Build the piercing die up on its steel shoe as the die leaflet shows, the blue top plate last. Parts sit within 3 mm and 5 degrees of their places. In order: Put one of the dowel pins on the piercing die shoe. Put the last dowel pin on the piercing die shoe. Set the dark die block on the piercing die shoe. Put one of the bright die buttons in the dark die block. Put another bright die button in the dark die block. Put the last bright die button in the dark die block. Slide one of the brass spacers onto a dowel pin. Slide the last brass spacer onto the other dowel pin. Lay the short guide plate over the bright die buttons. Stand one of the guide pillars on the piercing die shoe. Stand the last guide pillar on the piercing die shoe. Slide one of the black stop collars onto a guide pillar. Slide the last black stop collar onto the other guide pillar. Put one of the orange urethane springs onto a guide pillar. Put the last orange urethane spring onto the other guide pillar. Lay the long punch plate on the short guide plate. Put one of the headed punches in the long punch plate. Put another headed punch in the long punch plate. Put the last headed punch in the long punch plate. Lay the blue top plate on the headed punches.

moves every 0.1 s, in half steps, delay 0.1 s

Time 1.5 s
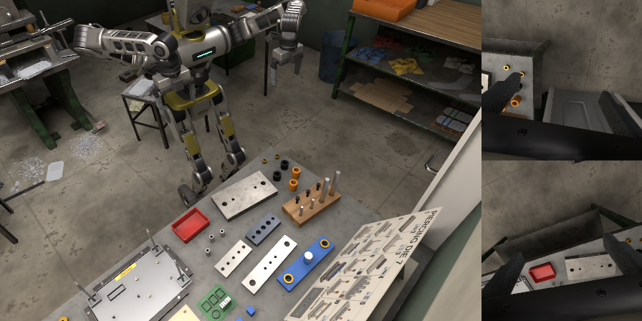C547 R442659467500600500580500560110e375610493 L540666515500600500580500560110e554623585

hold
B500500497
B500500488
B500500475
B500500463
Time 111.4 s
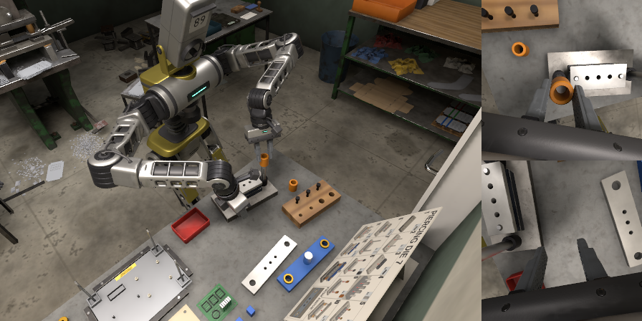C547 R493700387521597516560500420043e410645385 L515695434507597475404500471031e541634513

L500552500
L500552500
L500550500
L500546500
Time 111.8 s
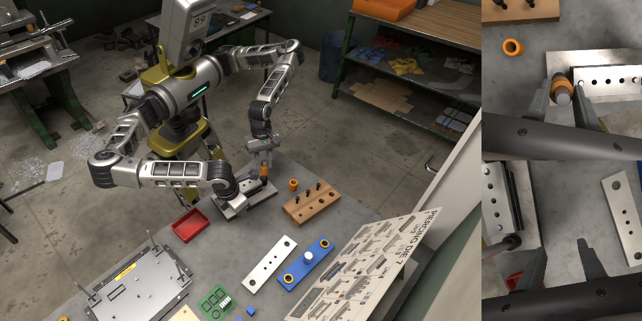C547 R493700387521597516560500420043e410645385 L515708434507597475404500471031e543639511

L500534500
L500520500502500499512
hold
L500502500
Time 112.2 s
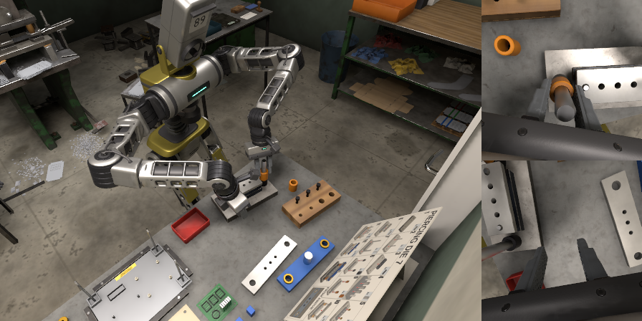C547 R493700387521597516560500420043e410645385 L515712434508597476404501471031e543641510

hold
hold
hold
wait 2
L500496500
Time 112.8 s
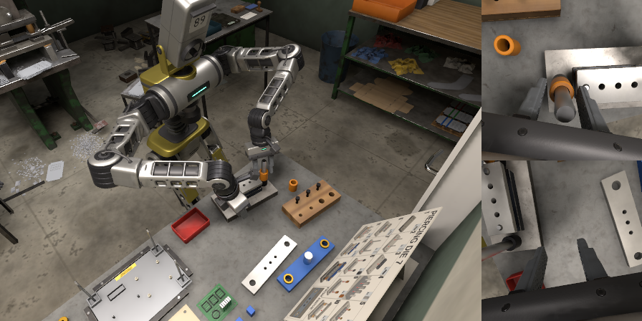C547 R493700387521597516560500420043e410645385 L515712434508597476404501471043e543641510

L500478500
R503500503500500500513 L500456500e496474508
R517504517 L500430500e493460514
R537510535 L501410502
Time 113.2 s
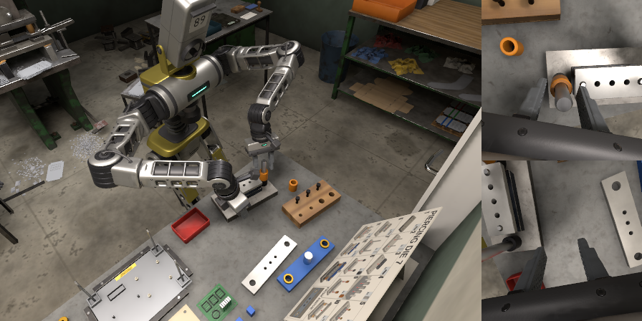C547 R496701389521597516560500420056e411645385 L515700434508597476404501471043e542636511

R559516552 L510406512
R575520565 L520418527
R580522574 L535460551
R580522574e586492522 L548506570
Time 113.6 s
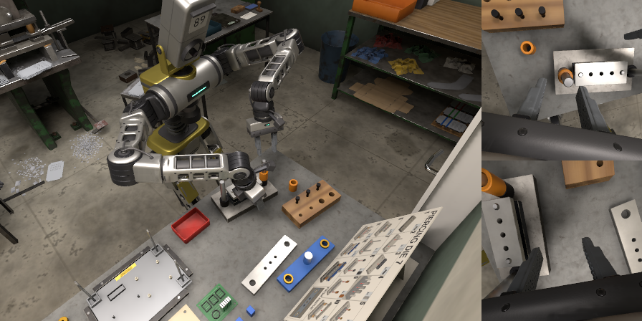C547 R509705402520597516560501420056e427644386 L519687440508597476404501471043e543630520

R580522574 L554534577
R580520571 L553540576
R580520571 L551542574
R579522572 L549542571e517526580
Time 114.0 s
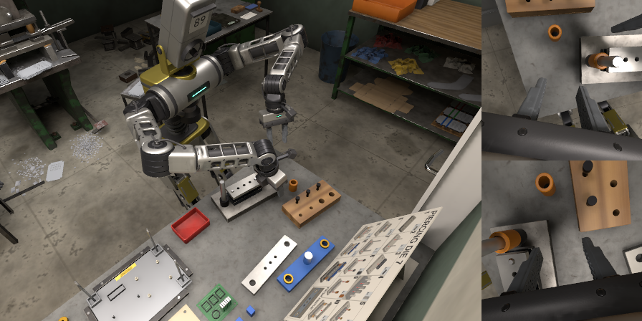C547 R527709417520597516560501420056e446645394 L531695457508597476404500471043e550636538

R579524572 L540534558e510520565
R575526568 L528522539e504514546
R552534547 L514510520
R528538524
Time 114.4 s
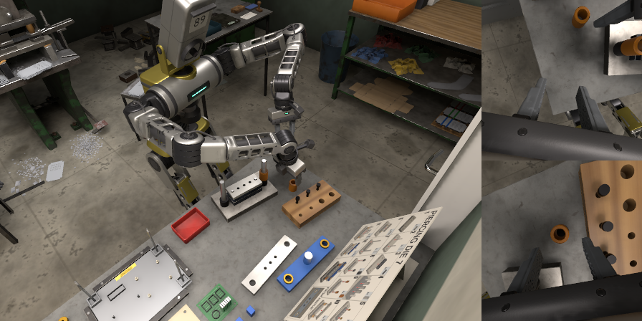C547 R542716432520597516561501420056e463649404 L537700466508597476404500471043e551639549

R508526506
L499500498
hold
hold
hold
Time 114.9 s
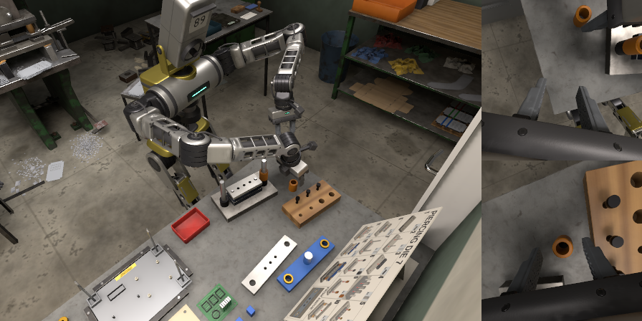C547 R543719433521597516560500420056e464651405 L537700466508597476404501471043e551639549

R500520500
R500536500
R500536500
R500524500
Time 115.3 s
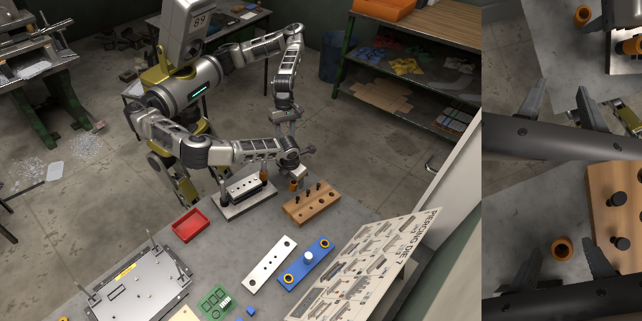C547 R543725432520597516561500420056e464654405 L537700466508597476404501471043e551639549

hold
R500504500
R500500500500502500464
R500500500
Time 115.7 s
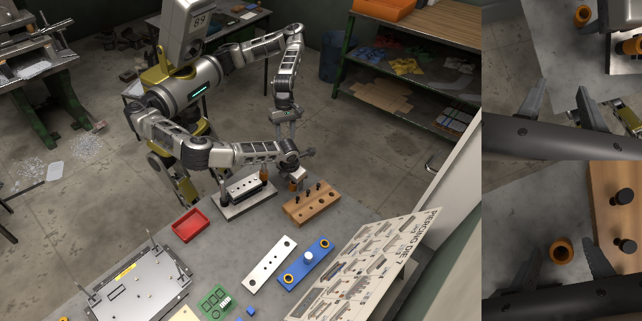C547 R543726433521597516560500420045e465655406 L537700466508597476404501471043e551639549

hold
hold
R500496500
R500478500
R500456500
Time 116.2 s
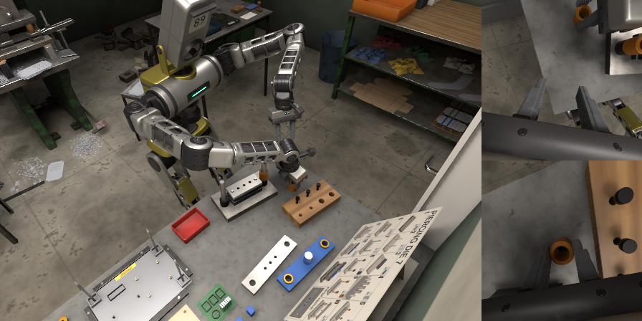C547 R543724433521597516560500420031e464654405 L537700466508597476404501471043e551639549

R500430500
R498410501
R490402498
R479406494
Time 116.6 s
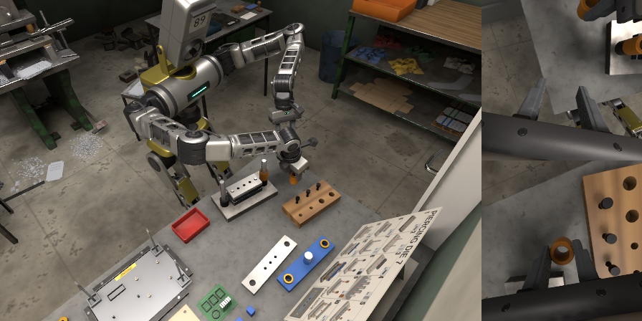C547 R543709433521597516560500420031e462645405 L537700466508597476404501471043e551639549

R454422486e455450477
R431442480
R414460472 L500500500
R408474470
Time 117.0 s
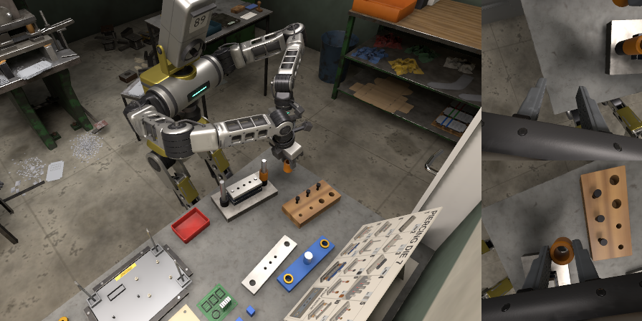C547 R531693429521596515560500420031e449636398 L537700466508597476404500471043e551639549

R405478470
R405480470
R406480472
R406480472e407496479
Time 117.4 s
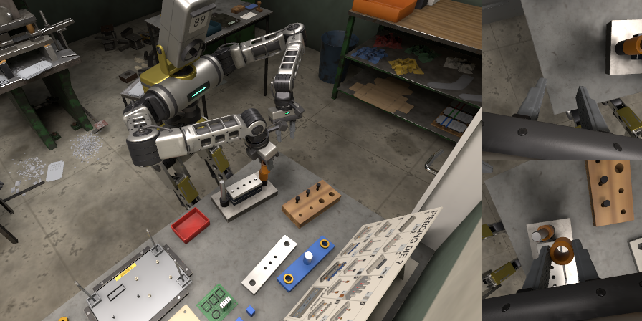C547 R511688423521596516560500420031e428635390 L537700466508597476404500471043e551639549

R405478470
R405480470
R405482470
R412486472
